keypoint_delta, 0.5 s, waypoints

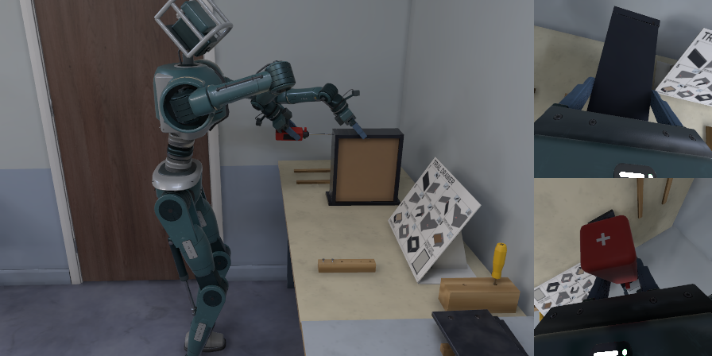R 114 523 1825, 67 69 26, -1 -34 94, 42. L 373 524 1842, 66 75 0, 0 0 -100, 95. Base. Camera 829, 0 36 93, 100 1 0

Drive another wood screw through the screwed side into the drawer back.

R506499499501496509502501490 L498500499499501510499501491 B500500500
